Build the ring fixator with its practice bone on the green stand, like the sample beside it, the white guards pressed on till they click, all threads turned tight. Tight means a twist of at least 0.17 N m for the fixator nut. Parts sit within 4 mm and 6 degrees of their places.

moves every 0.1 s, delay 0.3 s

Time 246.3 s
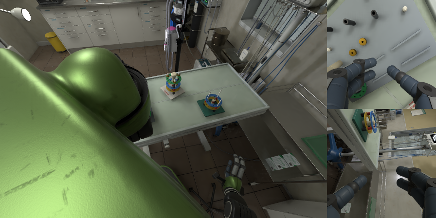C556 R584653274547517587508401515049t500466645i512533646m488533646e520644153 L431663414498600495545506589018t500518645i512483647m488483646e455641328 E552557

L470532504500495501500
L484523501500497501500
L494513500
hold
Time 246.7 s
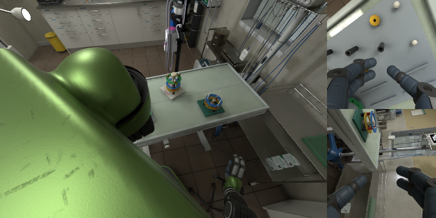C556 R584653274547517587508401515049t500466645i512533646m488533646e520644153 L410676417499600494535507593018t500518645i512483647m488483646e446637331 E552557

hold
hold
hold
hold
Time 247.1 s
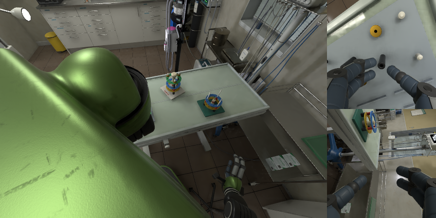C556 R584653273547517587508401515049t500466645i512533646m488533646e520644153 L407681418498600493533507594018t500518645i512483647m488483646e446637331 E552557

hold
L501498499
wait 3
L502504499
L502510499
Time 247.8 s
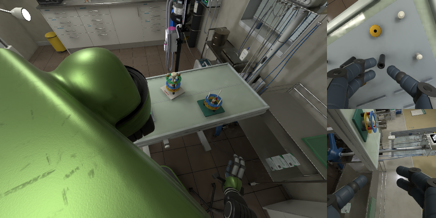C556 R584653274547517587508401515049t500466645i512533646m488533646e520644153 L407681418498600493533507594018t500518645i512483647m488483646e446637331 E552557

L503518499
L502522499
L501523499
L500520499
L500513499
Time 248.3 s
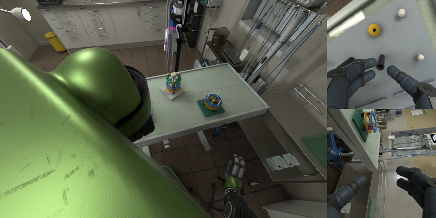C556 R584653274547517587508401515049t500466645i512533646m488533646e520644153 L408684418498600493533507594018t500518645i512483647m488483646e446638331 E552557

hold
hold
Lt500496500i500504500m500504500
Lt500495500i500505500m500505500
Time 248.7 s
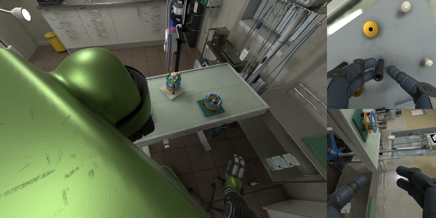C556 R584653274547517587508401515049t500466645i512533646m488533646e520644153 L408692418498600493533507594018t500518645i512483647m488483646e447638330 E552557

Li500505500
Lt500495500i500505500m500505500
Lt500495500i500505500m500505500
Lt500501500i500501500m500505500
